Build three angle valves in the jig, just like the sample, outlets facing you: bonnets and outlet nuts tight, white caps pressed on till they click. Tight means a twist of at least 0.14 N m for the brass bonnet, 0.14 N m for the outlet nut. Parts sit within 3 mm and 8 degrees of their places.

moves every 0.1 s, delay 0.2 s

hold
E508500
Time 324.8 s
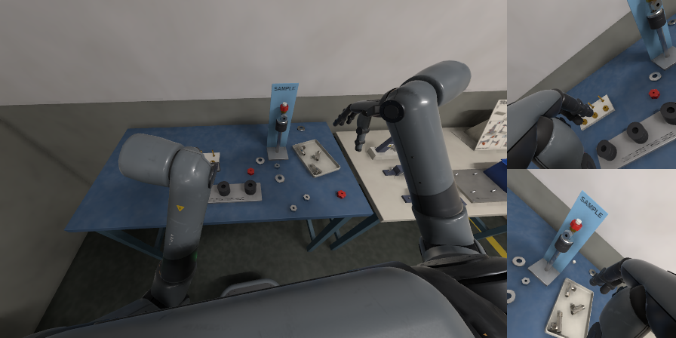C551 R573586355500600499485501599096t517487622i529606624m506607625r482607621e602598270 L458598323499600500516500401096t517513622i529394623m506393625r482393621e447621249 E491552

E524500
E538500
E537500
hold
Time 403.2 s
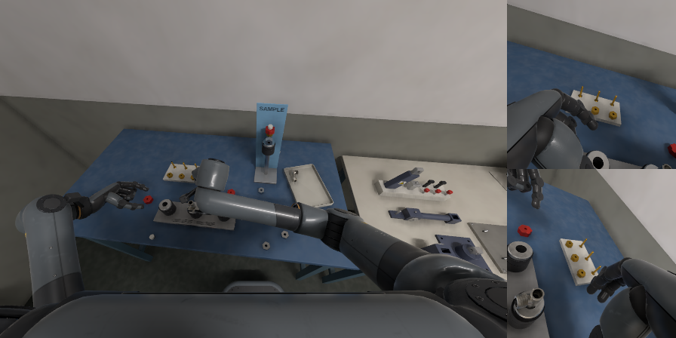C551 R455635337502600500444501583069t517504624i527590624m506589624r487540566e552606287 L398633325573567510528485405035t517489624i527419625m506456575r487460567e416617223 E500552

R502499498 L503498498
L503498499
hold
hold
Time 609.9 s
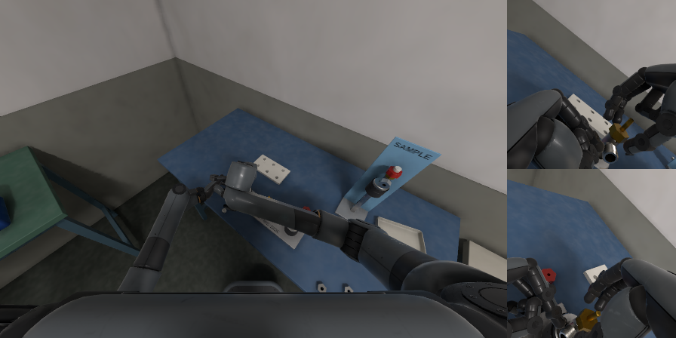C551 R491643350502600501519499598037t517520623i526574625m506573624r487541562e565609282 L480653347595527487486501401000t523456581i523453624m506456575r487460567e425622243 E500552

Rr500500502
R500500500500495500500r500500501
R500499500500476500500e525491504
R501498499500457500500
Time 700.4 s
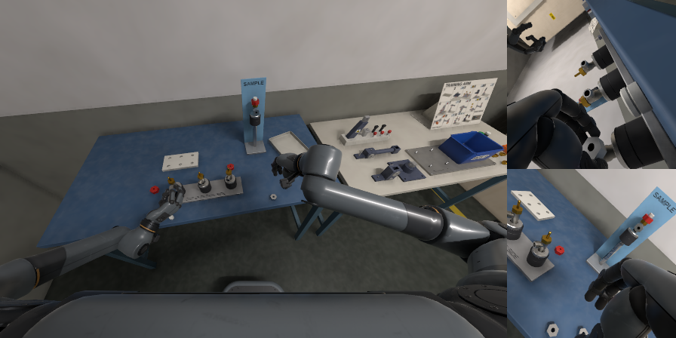C551 R524621338501600500464500593043t517517623i526577624m506576624r487540567e611584269 L413652344483499599404521484025t517475623i525434625m506433625r487459567e377583248 E500552

L499499499490500549500t502477493i499510497m500512496r500500497
L499499499491500541500t502476492i499512496m500512495e496491483
L500499499494501527500t502477492i499513496m500512495r500500497
L499500499497501517500r500500497
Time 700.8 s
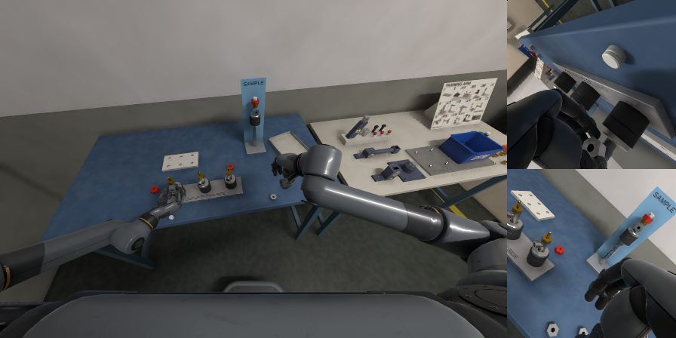C551 R524621338501600500464500593043t517517623i526577624m506576624r487540567e611584269 L413651345482498598411457483021t517472623i525435624m506434624r487459565e372572246 E500552

L499500499498500514500m500511496
L499500499497499514500i499512497r500500497
L499500499497499514500
L498500499498500514500
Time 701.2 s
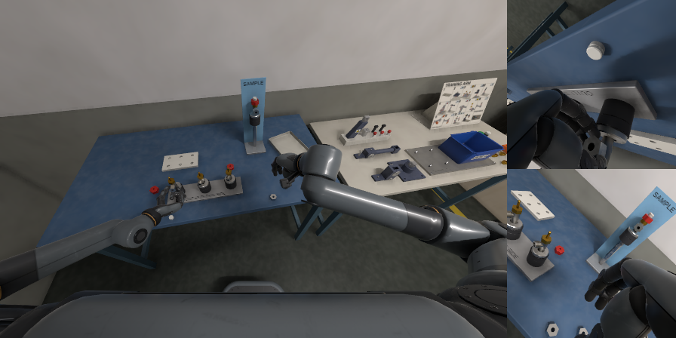C551 R524621338501600500464500593043t517517623i526577624m506576624r487540567e611584269 L413651345484499599430430487019t517471623i525435624m506435624r487459562e372574239 E500552

L498500500499500514500r500499497
L498500501498500518500
L497501501496499526500t501480493i499512496m500508496
L496501500495498532500
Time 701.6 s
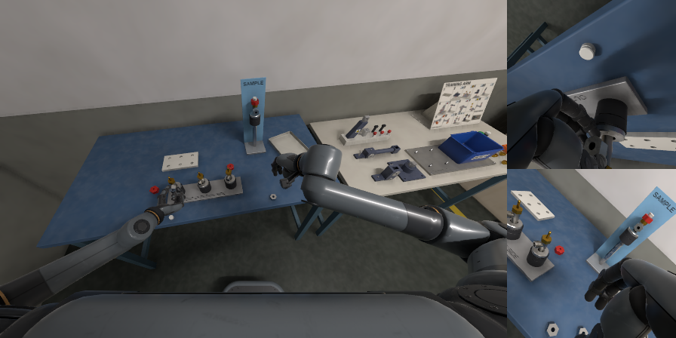C551 R524621339501600500464500593043t517517623i526577624m506576624r487540567e611584270 L414650345484499599445417491018t518470623i525434625m506437624r487459559e375581232 E500552

L495501500494499535500t501482494i499511497m500507497r500499499
L498500500492499543500i499513496
L500499500491499551500t502481494i499514496
L502499501490499554500
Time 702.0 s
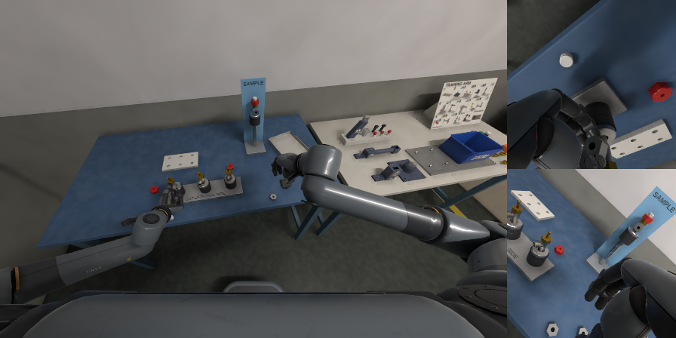C551 R524621338501600500464500593043t517517623i526577624m506576624r487540567e610584269 L413650345484499599486401496018t516470623i525434624m506437623r487458557e373576244 E500552

L502499502490499554500
L503498502490499554500
L502498503492499549500
L501497503496499530500t501482494m500505498
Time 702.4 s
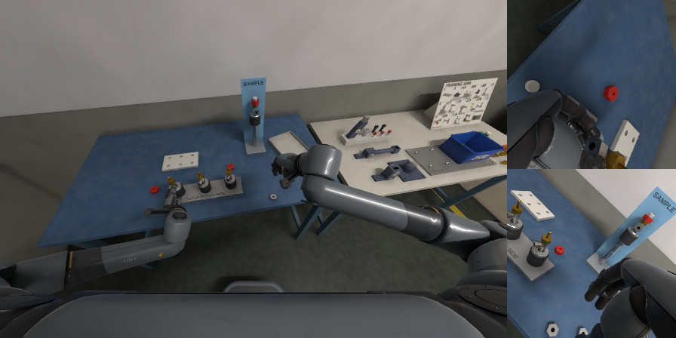C551 R524621338501600500464500593043t517517623i526577624m506576624r487540567e611584269 L414650345484500599560421510018t516470623i525434625m506437623r486457556e381588256 E500552

Lm500503499
hold
Lt499483494i499514495m500502500
hold
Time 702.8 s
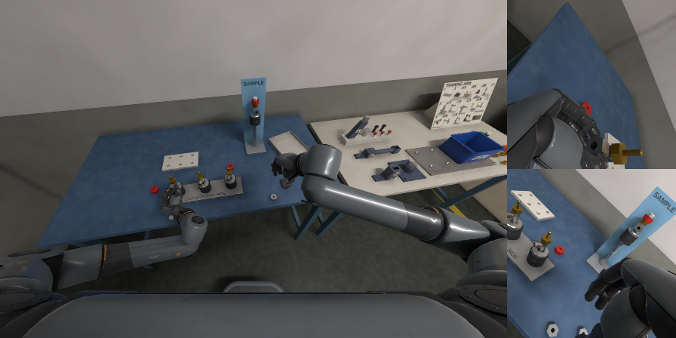C551 R524621338501600500464500593043t517517623i526577624m506576624r487540567e611584269 L415651345483501599589457516018t519470623i525434625m506439622r486457556e388595262 E500552

L499497501500500506500
L499497502499500513500t499482494i499515495
L500497502499500512500t499481494i499516495m500503500
Lm500504499
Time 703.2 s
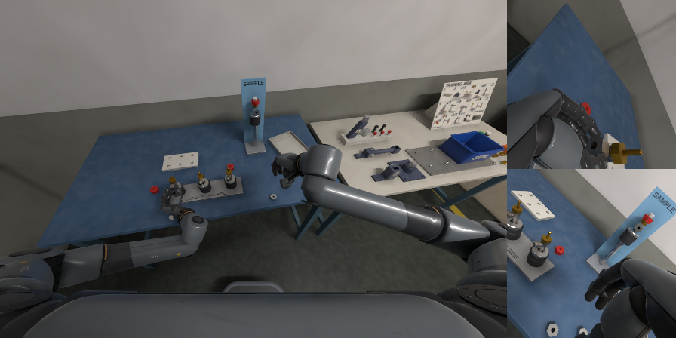C551 R524621338501600500464500593043t517517623i526577624m506576624r487540567e611584269 L415651345483501599590461516018t519470623i525433625m506439623r486457556e389595263 E500552

hold
L500498500t499482494
Lt499484495i499514496m500504499
Lt499493498i500506498m500502499
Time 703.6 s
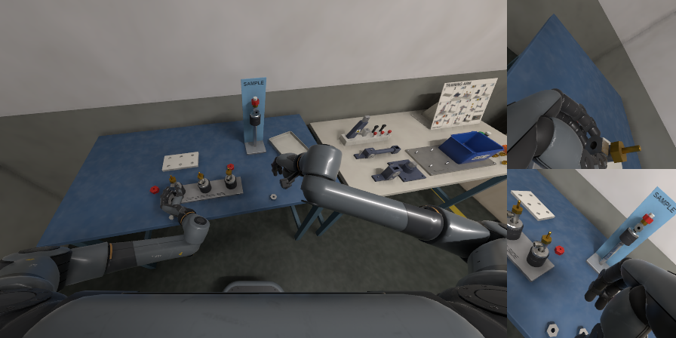C551 R524621338501600500464500593043t517517623i526577624m506576624r487540567e611584269 L415650345483501599594470517018t518470623i525433625m506438623r486457556e390596264 E500552

L500498499t500501500i500499500m500499500
hold
Lt500502500i500499500m500498500
Lt500502500i500499500m500498500
Lt500504500i500497500m500496500
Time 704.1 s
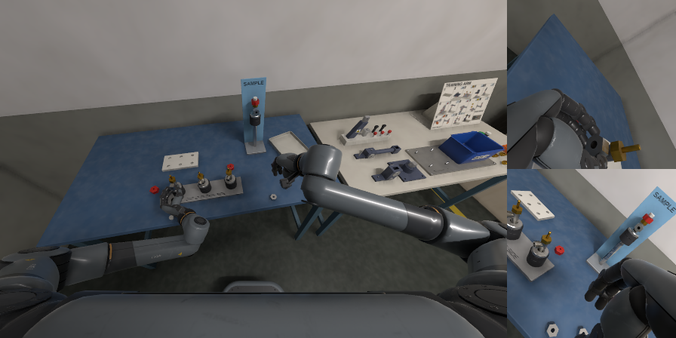C551 R524621338501600500464500593043t517517623i526577624m506576624r487540567e611584269 L415650345483500598594470517021t518471623i526430625m506437624r486457556e390596264 E500552

L501499497t500508500i501494499m500490500r500501505
L501500495t499507500i501494499m500488500
L501501492t499505501i500497500m500490501r500500506
L501500490t499503501i500501500m500496501r500501505
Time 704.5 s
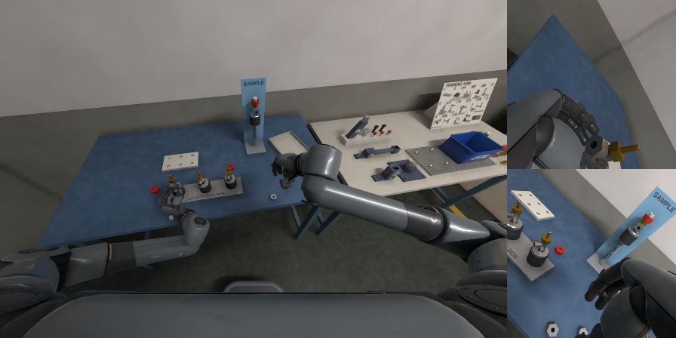C551 R524621338501600500464500593043t517517623i526577624m506576624r487540567e611584269 L415650345483500598594470517033t518477623i526426625m506429624r487458559e390596264 E500552

L502500489i500502500m500501500r500501505
L502500489m500503500
L501500492
hold
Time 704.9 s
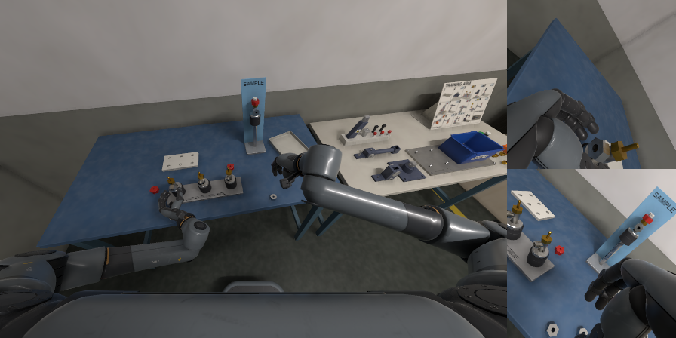C551 R524621338501600500464500593043t517517623i526577624m506576624r487540567e611584269 L415650341483500599594470516040t517481624i526425624m506423624r487459565e389596262 E500552

L501500499r500500501
hold
hold
L500500501
L500500499
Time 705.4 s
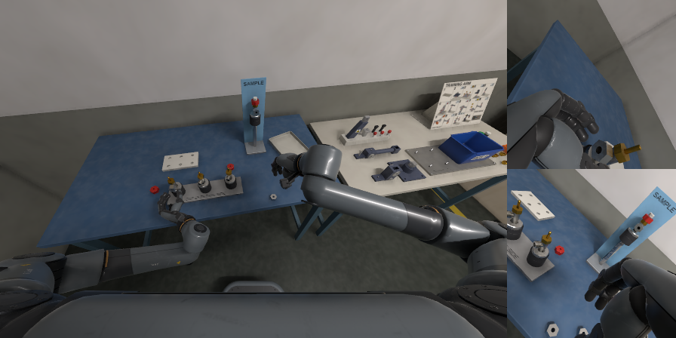C551 R524621338501600500464500593043t517517623i526577624m506576624r487540567e611584269 L416650339483500598594470517039t517481624i526426624m506425624r487459567e389597261 E500552

L500499493
L500495487500500499500
L500486485501500498500
L500477488501500498500
L501471498500500500500
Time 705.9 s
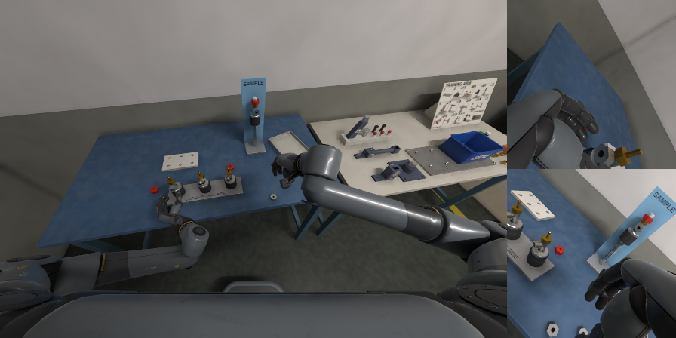C551 R524621338501600500464500593043t517517623i526577624m506576624r487540567e611584269 L416648335483500599594469516039t517481624i526426624m506425624r487459567e388596260 E500552

L501471506500500502500
L501476508500500502500
L501483507500500502500
L501492503
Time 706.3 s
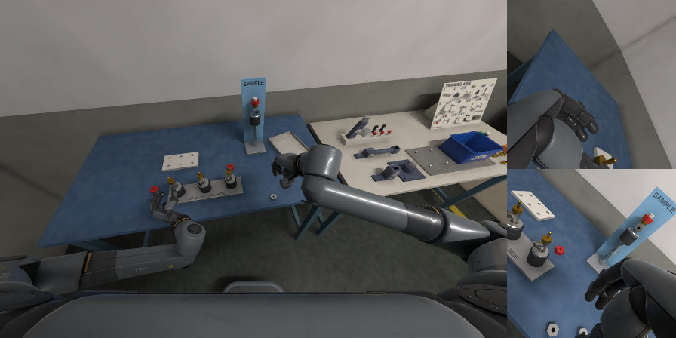C551 R524621338501600500464500593043t517517623i526577624m506576624r487540567e611584269 L416636335483500599594470516039t517481624i526426624m506425624r487459567e383591258 E500552

L500498500
hold
hold
B501500502
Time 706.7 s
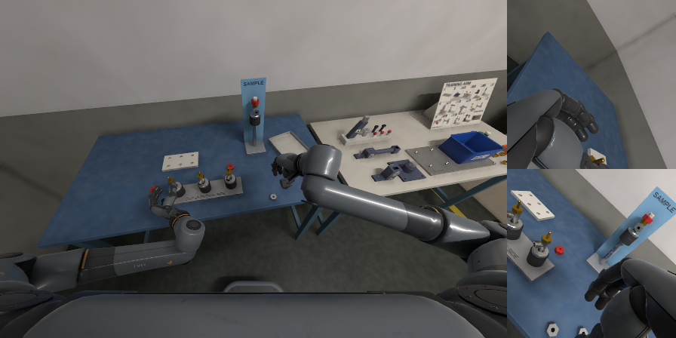C551 R524621338501600500464500593043t517517623i526577624m506576624r487540567e611584269 L416633336483500599594471516039t517481624i526426624m506425624r487459567e382589259 E500552

B507500514
B515500532
R498501503 B521501545
L497502503 B523501545
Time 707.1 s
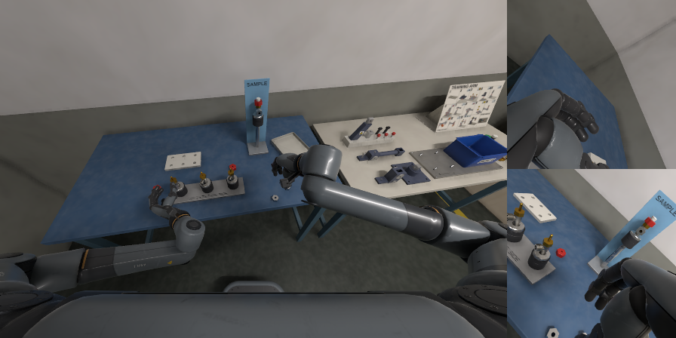C551 R524620339501600501464500593043t517517623i526577624m506576624r487540567e611584268 L416633337483500599594471516039t517481624i526426624m506425624r487459567e382589262 E500552

B521500536
R500499499 B514500521
R502498496 L503498497
R503498495
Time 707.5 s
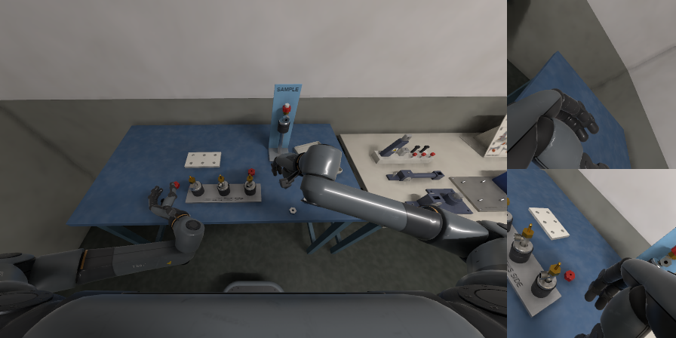C552 R524621338501600500464501593043t517517623i526577624m506576624r487540567e612584266 L416634335483500599594471516039t517481624i526426624m506425624r487459567e383589258 E500552

R502498496
hold
hold
hold
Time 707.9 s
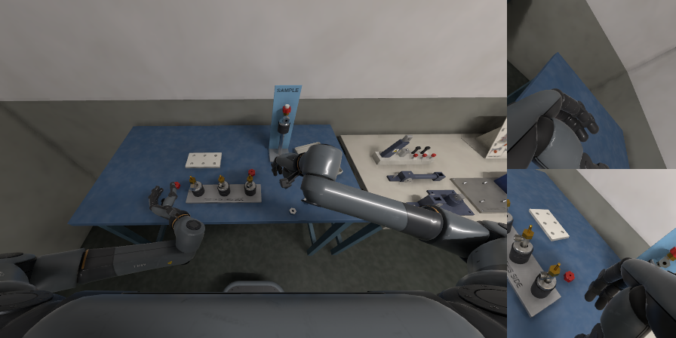C551 R524620339501600500464500593043t517517623i526577624m506576624r487540567e610584271 L416633336483500599594471516039t517481624i526426624m506425624r487459567e382589260 E500552

hold
hold
hold
hold
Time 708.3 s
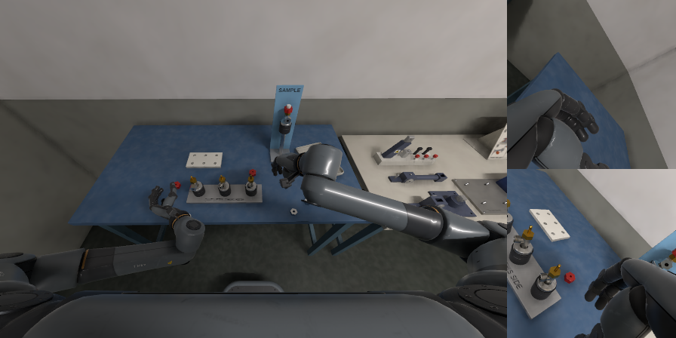C551 R524621338501600500464500593043t517517623i526577624m506576624r487540567e611584269 L416633336483500599594471516039t517481624i526426624m506425624r487459567e383589259 E500552

R510498508500504500500 L508497501498500492500t500502500i500498500m500498500
R522494515500508500500 L518492501497499484500
R533491521500511500500 L528486501496498476500i500498500
R542489527500514500500 L536484501494497470500
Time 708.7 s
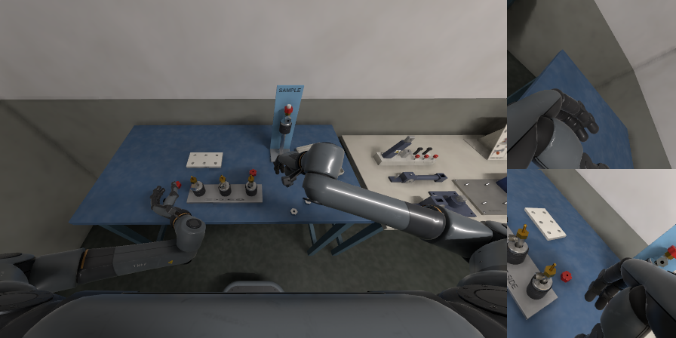C551 R528620341501600500468500595043t517517623i526577624m506576624r487540567e612583269 L419632336483503598591463517041t517482624i526425624m506424624r487459567e383589259 E500552

R548487531500516500500 L541485501493495465500
R551487534500518500500 L543486502493493462500
R554487533500517500500e508483497 L545489503493491461500
R556487528500515499500e509481495 L545492503492489461500
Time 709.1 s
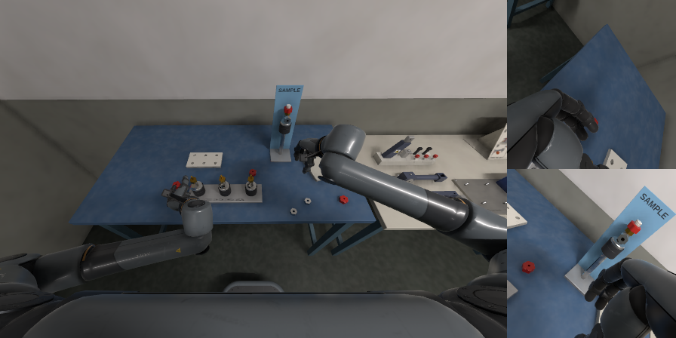C551 R546614353500600500490500599043t517517623i526577624m506576624r487540567e615578267 L434627337482521596563427527043t517483624i526423624m506423624r487459567e384592259 E500552

R559488518501510499500 L546493502492487462500
R561491506 L546493502492485463500
R557498487500495500500 L544495501492483465500
R551503472500489500500 L542496501492482467500
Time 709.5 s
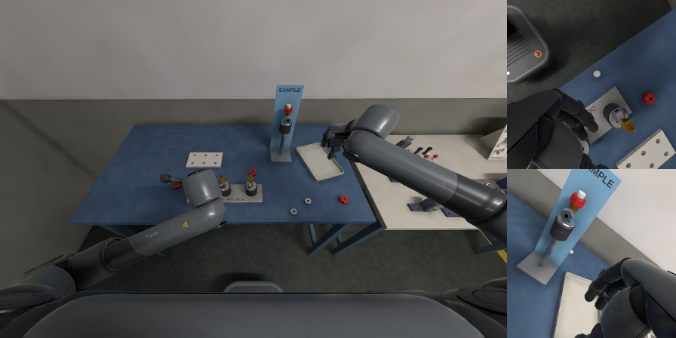C551 R572609362500600500509500600043t517517623i526577624m506576624r487540567e619570262 L455624337484542589506410544043t517483624i526423624m506423624r487459567e396604260 E500552

R542510469500491500500 L542497502492480468500e545523497
R534516474500497500500 L543497502492478468500e548521494
R527519482500503499500 L544498503491476469500e547517493
R520517488500505499500 L545499504491474470500e540512494
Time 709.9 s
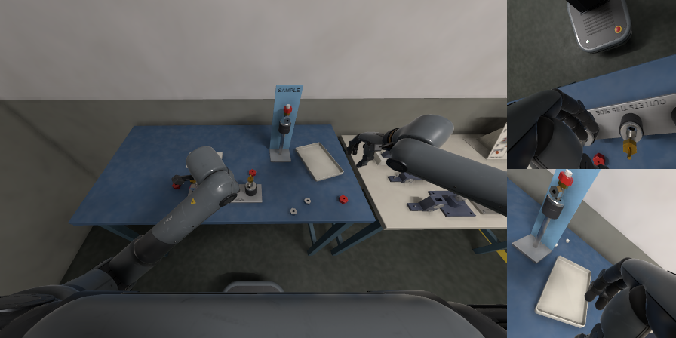C551 R592611352500600501497499600043t516517623i526577624m506576624r487540567e625552245 L474623338485561578450428547043t517483624i526423624m506423624r487459567e414615261 E500552

R511511494499504500500e500500493 L545499505491472471500e522505500
R504505497e500498499 L545500503491471473500e506499506
L544501503490469475500e500497510
L543503503490468476500e500497511
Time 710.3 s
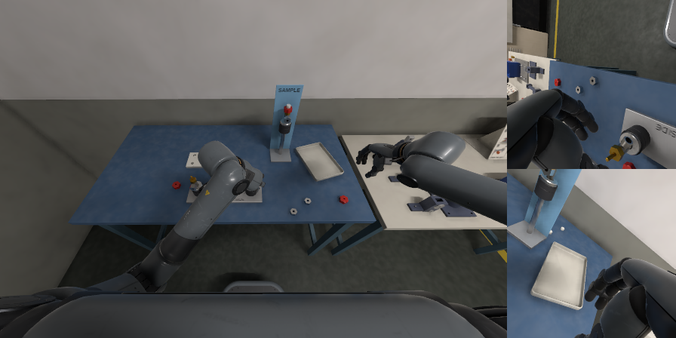C551 R600617347500600501502499600043t516517623i526577624m506576624r487540567e625548238 L493623339488578562409466524043t517483624i526423624m506423624r487459567e430620259 E500552

L545505503490467478500e504497512
L546507502490466480500e509496513
L545510502489465483500e514495515
L544513503489465485500e519494518
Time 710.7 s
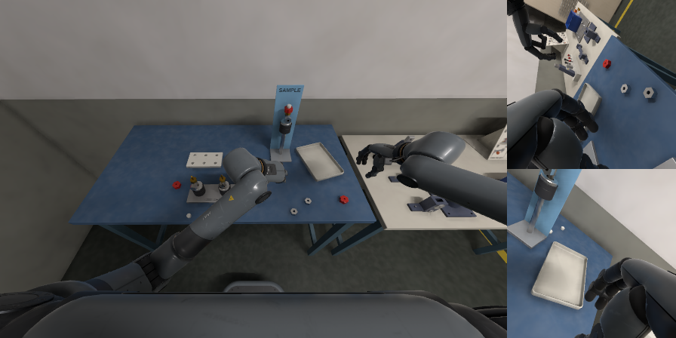C551 R600617347501600500502500600043t516517623i526577624m506576624r487540567e626548238 L514625339491590542402500478043t517483624i526423624m506423624r487459567e433619265 E500552

L544518503489464487500e524492521
L543523503489464489500e527489523
L539532503490467492500e529487520
L535540504491469494500e533488513
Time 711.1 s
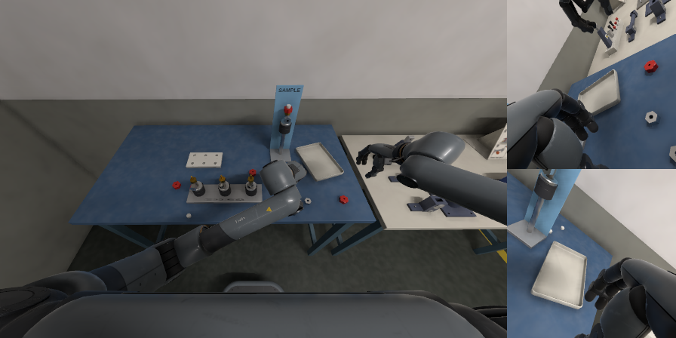C551 R600617347501600500502500600043t516517623i526577624m506576624r487540567e625548238 L534632339495598520430511429043t517483624i526423624m506423624r487459567e442616273 E500552

L530541503492473496500e533488510
L524537503493478497500e529486511
L515530502496485498500e518487511
L506524502498493500500e508491510
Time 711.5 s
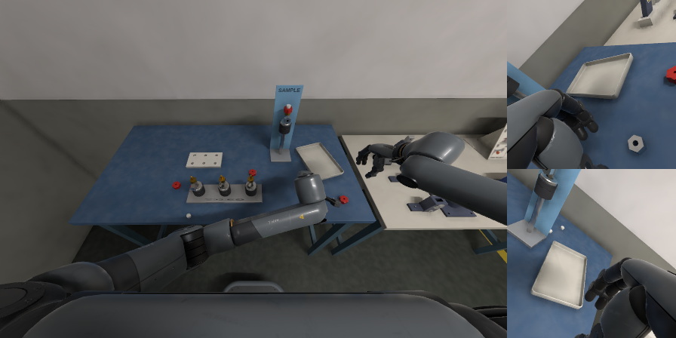C551 R600617347501600500502500600043t516517623i526577624m506576624r487540567e625548238 L549648340498600504468503405043t517483624i526423624m506423624r487459567e457611279 E500552

L500514501500498500500e501496506
R499499500 L498505501e499499503
hold
L500500500500500500500
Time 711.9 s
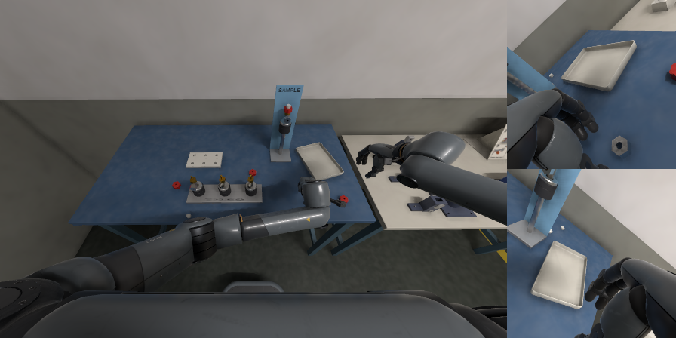C551 R600617347501600500502500600043t516517623i526577624m506576624r487540567e625548238 L552657340499600501478500402043t517483624i526423624m506423624r487459567e463607283 E500552

hold
L504505500e503496504
L509511500500501500500e506492508
L512518501500502500500e509490509
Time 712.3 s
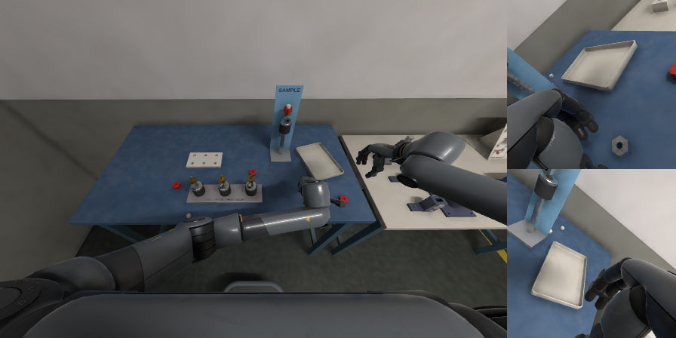C551 R600617347501600500502500600043t516517623i526577624m506576624r487540567e625548238 L553657341499600501478500402043t517483624i526423624m506423624r487459567e463606283 E500552

L512522501500502500500e512489507
L508520500e509491505
L504516500500501499500e505493505
L501510500e501496504
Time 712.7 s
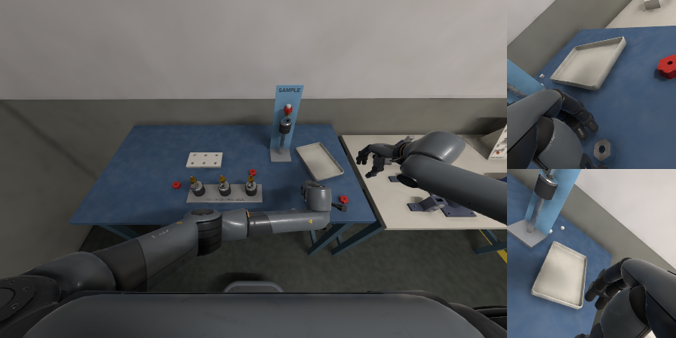C551 R600617347501600500502500600043t516517623i526577624m506576624r487540567e625548238 L558665341499600501476500403043t517483624i526423624m506423624r487459567e467602286 E500552

hold
hold
hold
hold
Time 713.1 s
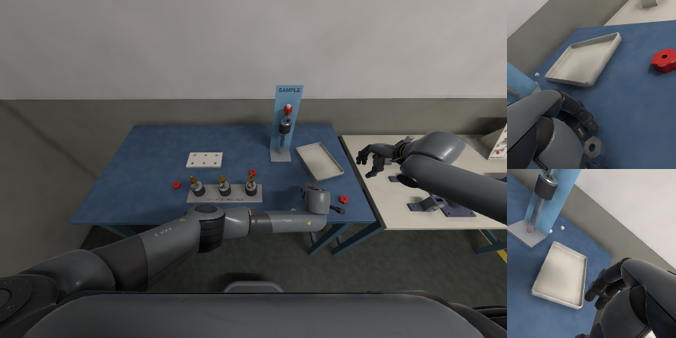C551 R600617347501600500502500600043t516517623i526577624m506576624r487540567e625548238 L558669341499600501475501403043t517483624i526423624m506423624r487459567e468600288 E500552

hold
hold
L499500499
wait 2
Lt500497500i500501500m500502500
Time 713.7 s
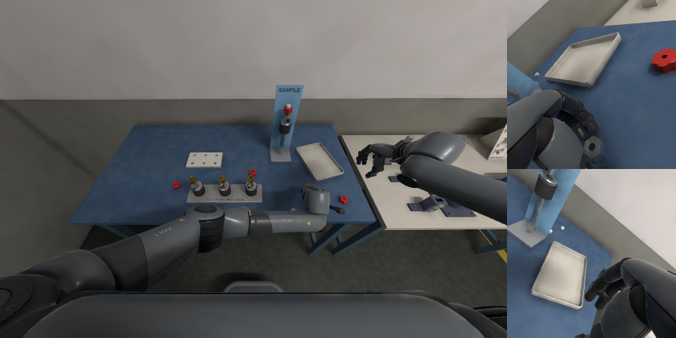C551 R600617347501600500502500600043t516517623i526577624m506576624r487540567e625548238 L558669340500600501475501403043t517483624i526423624m506423624r487459567e468600288 E500552

Lt500492500i499507500m500507500e500496504
Lt500487500i499511500m500512500
Lt500488500i499511500m500512500
Lt500489500i499512500m500511500
L500500500t500498499i500500499m500500499r500500499
